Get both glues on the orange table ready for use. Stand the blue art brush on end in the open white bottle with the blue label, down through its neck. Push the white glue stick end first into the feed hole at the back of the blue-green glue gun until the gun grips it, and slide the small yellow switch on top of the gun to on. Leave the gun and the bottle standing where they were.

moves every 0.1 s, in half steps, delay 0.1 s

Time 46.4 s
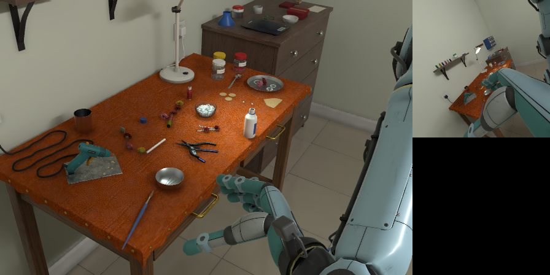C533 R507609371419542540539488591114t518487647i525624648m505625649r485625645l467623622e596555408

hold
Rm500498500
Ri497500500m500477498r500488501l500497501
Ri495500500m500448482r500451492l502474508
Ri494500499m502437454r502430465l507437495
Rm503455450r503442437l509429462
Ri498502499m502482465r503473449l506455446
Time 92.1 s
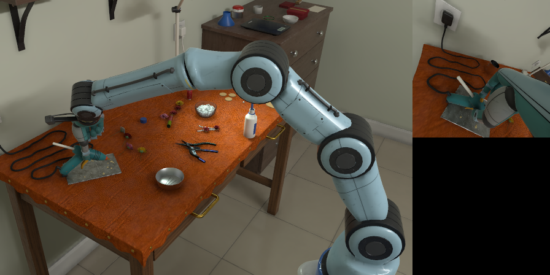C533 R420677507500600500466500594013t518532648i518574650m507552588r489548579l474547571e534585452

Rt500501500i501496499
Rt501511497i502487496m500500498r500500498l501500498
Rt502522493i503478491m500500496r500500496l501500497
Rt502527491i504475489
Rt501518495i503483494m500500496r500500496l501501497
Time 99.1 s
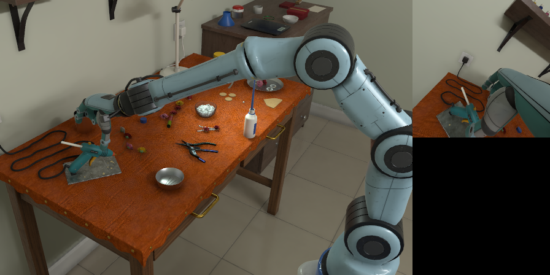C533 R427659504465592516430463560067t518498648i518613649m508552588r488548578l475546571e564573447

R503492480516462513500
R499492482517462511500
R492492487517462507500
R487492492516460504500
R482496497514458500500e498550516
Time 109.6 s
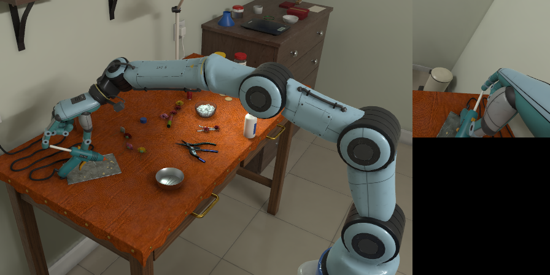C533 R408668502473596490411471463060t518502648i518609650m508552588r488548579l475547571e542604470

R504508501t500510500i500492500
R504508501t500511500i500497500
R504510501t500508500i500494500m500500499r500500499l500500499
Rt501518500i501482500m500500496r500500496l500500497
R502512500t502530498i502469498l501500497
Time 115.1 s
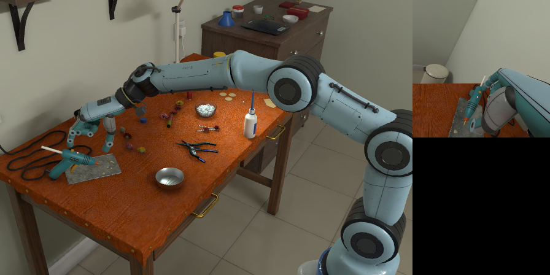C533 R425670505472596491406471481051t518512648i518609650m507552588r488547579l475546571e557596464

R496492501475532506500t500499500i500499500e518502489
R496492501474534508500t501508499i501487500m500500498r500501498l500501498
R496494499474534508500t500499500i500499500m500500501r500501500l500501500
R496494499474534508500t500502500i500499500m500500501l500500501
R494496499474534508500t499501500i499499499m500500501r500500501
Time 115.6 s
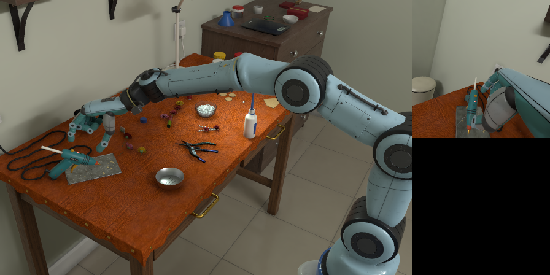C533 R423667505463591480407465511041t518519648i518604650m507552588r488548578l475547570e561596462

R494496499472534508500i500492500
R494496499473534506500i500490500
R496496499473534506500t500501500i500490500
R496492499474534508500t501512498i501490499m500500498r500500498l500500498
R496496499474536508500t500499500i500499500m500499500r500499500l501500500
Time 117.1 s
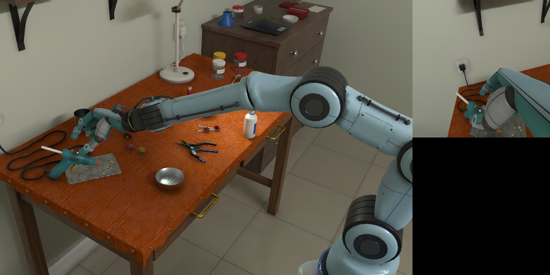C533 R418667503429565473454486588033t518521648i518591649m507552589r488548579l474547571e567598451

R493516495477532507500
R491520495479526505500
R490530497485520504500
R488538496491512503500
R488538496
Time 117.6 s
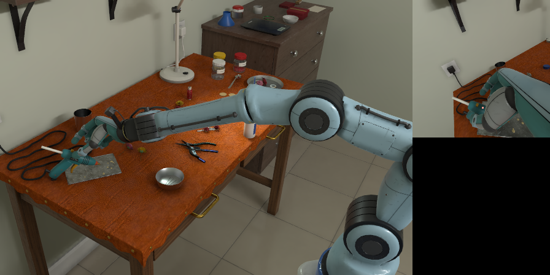C533 R416671503421558479474499596033t518521648i518591649m507552589r488548579l474547571e567604448

R490532499
R494524499
R496516499
R498510500
hold
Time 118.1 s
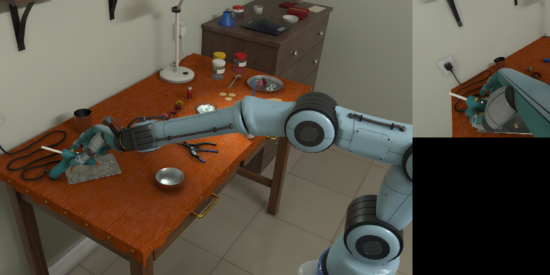C533 R414677502421557480475500597033t518521648i518591649m507552589r488548579l474547571e565612448

hold
hold
hold
Rt500503500i500497500
Rt500505500i500495500
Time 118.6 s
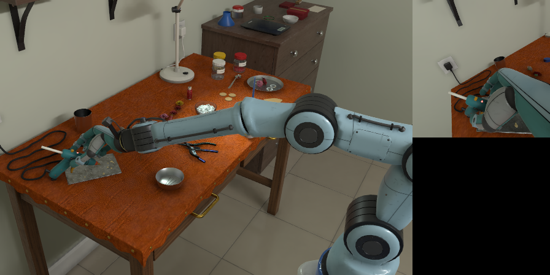C533 R414678502421557480475500597033t518521648i518591649m507552589r488548579l474547571e565613448

hold
Rt500504500i500495500
Rt500504500i500495500
hold
Rt500504500i500495500
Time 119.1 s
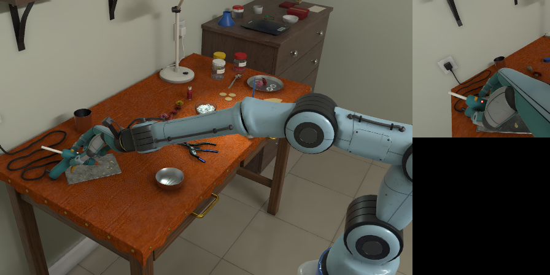C533 R414678502421557480475500597022t518527648i518583649m507552588r488548579l474547571e565613448

Rt500504500i500495500
Rt500504500i500495500
Rt500504500i500495500
Rt500504500i500495500
Rt500504500i500495500
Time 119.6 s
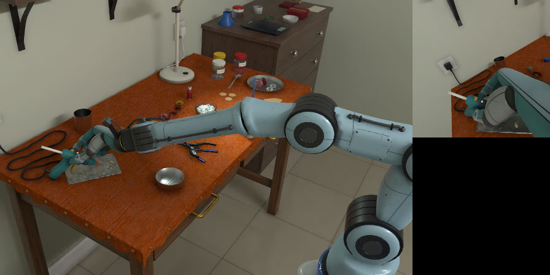C533 R414678502421557480475500597013t518533648i519576649m507552588r488548579l474547571e565613448

Rt500504500i500495500
Rt500505499i500495499r500500499l501500499
Rt501514496i502485495m500500497r500500497l501500497
Rt502524492i504477491m500500496r500500496
R500498500t502526491i504475490m500500496l501500497
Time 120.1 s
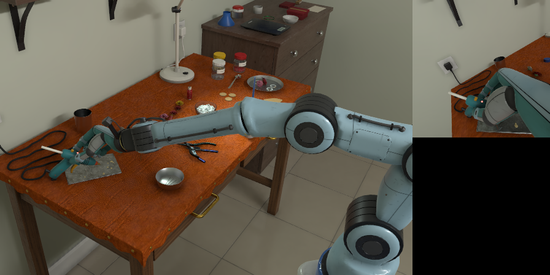C533 R414678502421557480475500597009t518535648i518573649m508552587r488548577l475547569e565613448

R500494500t502527490i504474489m500500496r500500496l501501497
R500488500m500500496l501501497
R500482500t503527491m500500496r500500497l500501497
R500482498m500500496r500501497l500500497
R500486500
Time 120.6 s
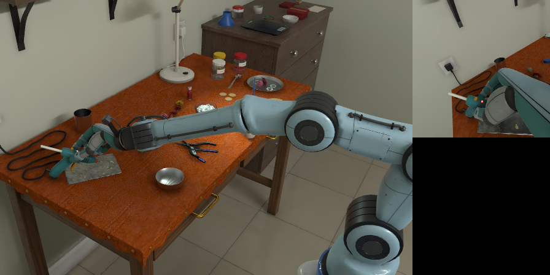C533 R414676502421557480475500597008t518536648i518572649m508552581r488547572l475548565e565611448

R500488500m500500496r500501497l500501497
hold
Rm500501497r500501498
Rm500501498r499501498l500501499
hold
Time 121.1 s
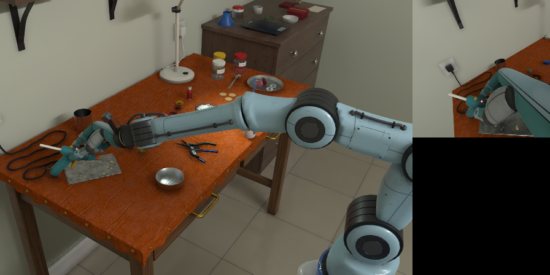C533 R414674502421557480475500597009t518536648i518572649m508553576r489549568l474549561e565609448

Rr499502499
R507500505500498502500
R518500517497492504500
R528502529497488506500
R533502533497486508500
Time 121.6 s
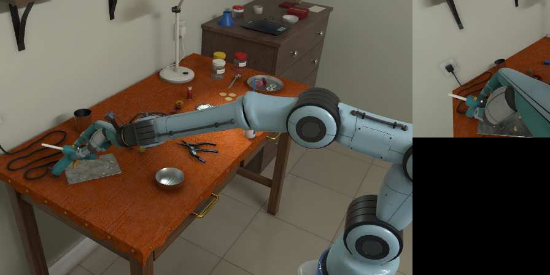C533 R416674504421556477473500596009t518536648i518572649m508553575r488551567l474550561e566609448

R535502534497484508500
R533500533497484508500
R530502531497486508500
R525506524497490506500
R516508517499494504500e502502510
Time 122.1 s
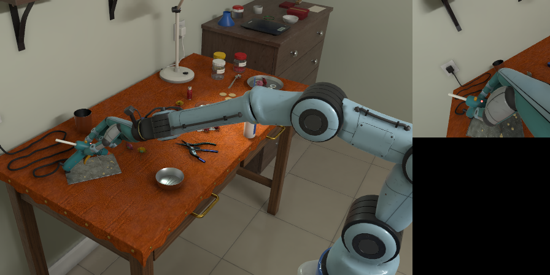C533 R422675510421551467462500592009t518536648i518572649m508553575r488551567l474550561e569608453

R507510509e499502508
R502512502e495502503
R500508500500500502500e495500503
R502506500
R500504500
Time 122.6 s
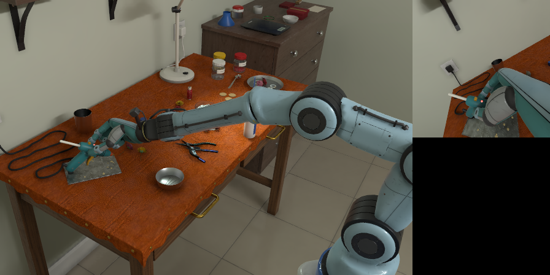C533 R424677512421550466460500592009t518536648i518572649m508553575r488551567l474550561e569608454

hold
R500502500
hold
hold
Rt501514496i502486496
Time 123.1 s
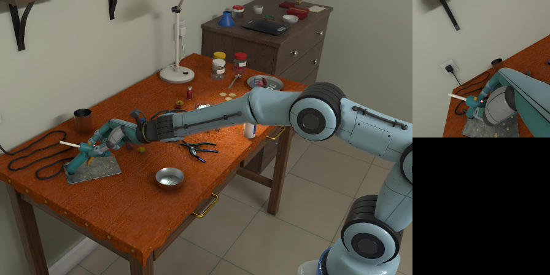C533 R424678512420550466460500592009t518536648i518572649m508553575r488551567l474550561e569609454

Rt499500500i500499500e495488503
Rt500499500i500501500
hold
Rt501500500i500500499
Rt500499500i500500499
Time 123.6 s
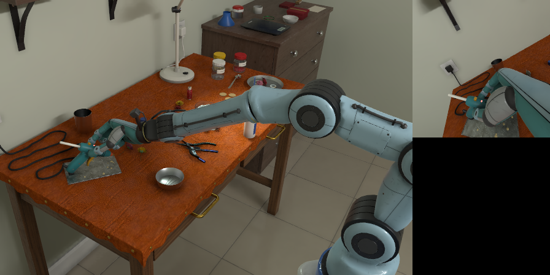C533 R424678512420550466460500592012t518534648i518575650m508553575r488551567l474550561e569607455

Rt500495500i499504500m500500501r500500501l500500501
Rt500491500i499510500m500500502r500498505l500500503
Rt501490500i500512500m500499508r500499504l500499504
R500500500t500491500i500511500m500499506r501497505l501497506
Rt500491500i500510500m499500507r500499506l501499504
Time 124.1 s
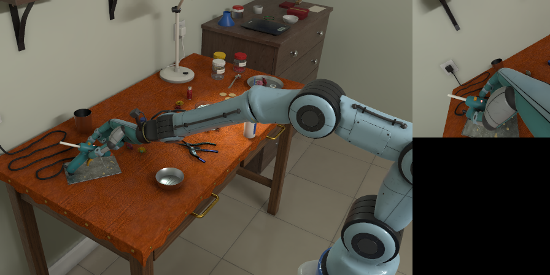C533 R424678512420550466460500592027t518524648i518586649m508552580r488549571l474549564e569607455

Rt500490500i500510500m499500507l500500503
Rt500489500i500511500r500501504l500500502
Rt500489500i500511500r500500503
Rt500489500i500511500l501500501
Rt500489500i500510500l501500501
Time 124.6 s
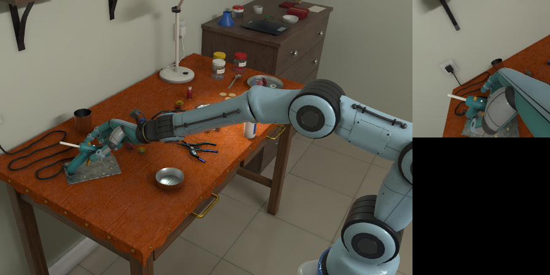C533 R424678512420550466460500592051t518509648i518603649m507552588r488548578l474547569e569607455

Rt500489500i500510500
Rt500489500i500510500l500499501
Rt500489499i500510499l500499501
Rt500491498i500509498
Rt500495499
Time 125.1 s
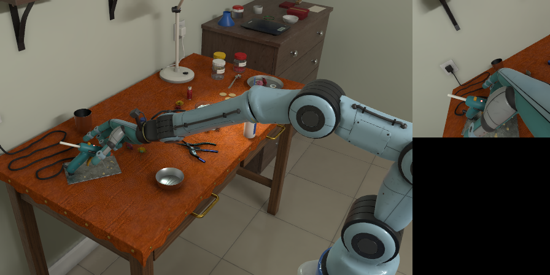C533 R424678512420550466460500592078t518490648i517620649m507552588r488548579l474546571e569607455

Ri501503499
hold
hold
hold
hold
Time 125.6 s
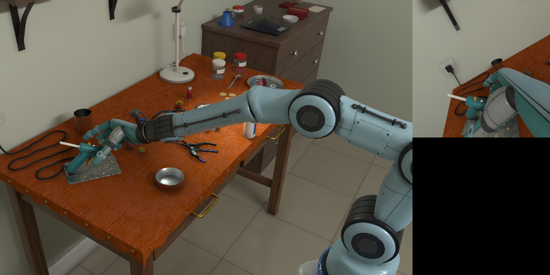C533 R424678512420550466460500592083t518487647i518624647m507552588r488548579l474546571e569607455

hold
hold
hold
hold
R504488501
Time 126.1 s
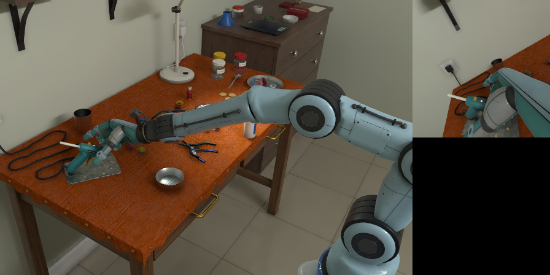C533 R424678512420550466460500592083t518487647i518624647m507552588r488548579l474546571e569607455

R508468503
R516448504
R522436501
R531424495
R538412488
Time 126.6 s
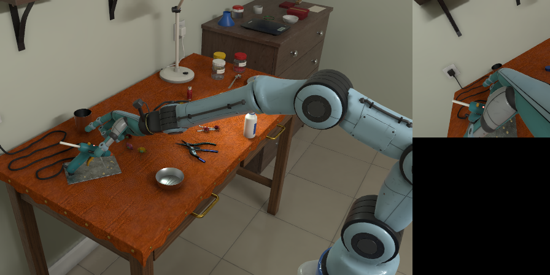C533 R427669512420550466460500592083t518487647i518624647m507552588r488548579l474546571e571601454

R543410482
R543418482
R535436485
R524456489
R515476492
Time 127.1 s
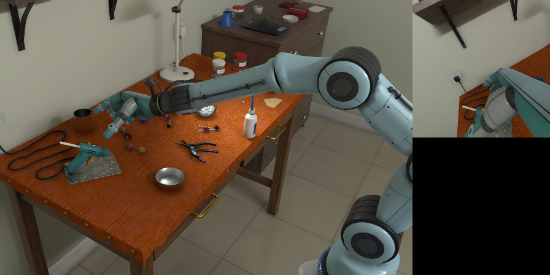C533 R435652509420550466461499592083t518487647i518624647m507552588r488548579l474546571e580585449

hold
R502494498
R500498500
hold
hold
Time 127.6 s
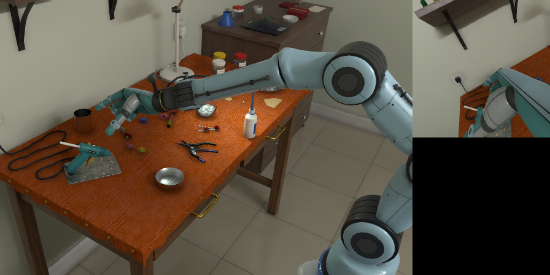C533 R437649508420550466460500592083t518487647i518624647m507552588r488548579l474546571e582582448

hold
hold
hold
hold
hold
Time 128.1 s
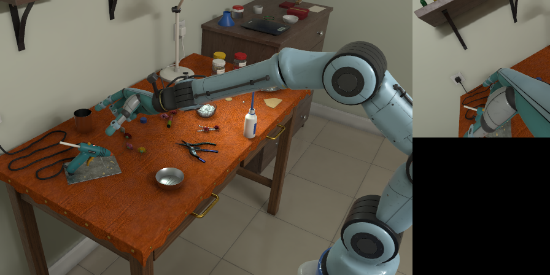C533 R437649509420550466460500592083t518487647i518624647m507552588r488548579l474546571e581582448

hold
hold
hold
hold
hold
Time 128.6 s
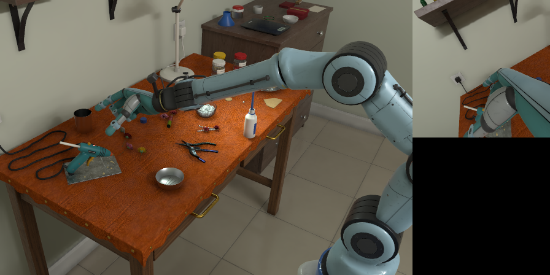C533 R437649509420550466460500592083t518487647i518624647m507552588r488548579l474546571e581582448

hold
hold
hold
hold
hold
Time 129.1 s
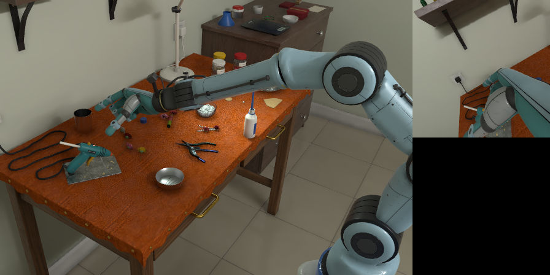C533 R437649509420550466460500592083t518487647i518624647m507552588r488548579l474546571e581582448

hold
hold
hold
hold
hold
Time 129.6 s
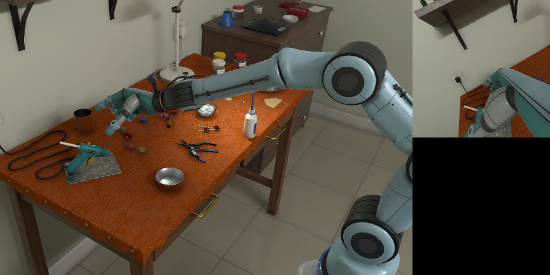C533 R437649509420550466460500592083t518487647i518624647m507552588r488548579l474546571e581582448

done
